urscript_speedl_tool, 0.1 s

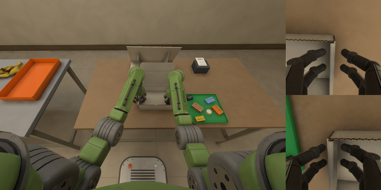R 214 689 421, 13 99 0, -99 13 0, 30, tips 18 -23 146, 18 23 146, -18 22 146, -18 -23 146. L -34 664 420, 0 100 1, -100 0 0, 30, tips 19 23 147, 18 -23 147, -18 -23 146, -18 23 146. Base. Head 0 55. Camera 737, 0 82 57, 100 0 0

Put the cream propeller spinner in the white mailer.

speedl(in_tool([0.001, -0.017, -0.129, -0.08, -0.01, 0.00]), a=5) # right
rq_move(194) # right
set_thumb([0.000, 0.000, 0.000]) # right
set_index([0.000, 0.000, 0.000]) # right
set_middle([0.000, 0.000, 0.000]) # right
set_ring([0.000, 0.000, 0.000]) # right
speedl(in_tool([-0.011, 0.069, -0.165, 0.10, -0.04, -0.01]), a=5) # left
rq_move(194) # left
set_thumb([0.000, 0.000, 0.000]) # left
set_index([0.000, 0.000, 0.000]) # left
set_middle([0.000, 0.000, 0.000]) # left
set_ring([0.000, 0.000, 0.000]) # left
set_base([0.000, 0.000, 0.00])
set_head([0.00, 0.00])
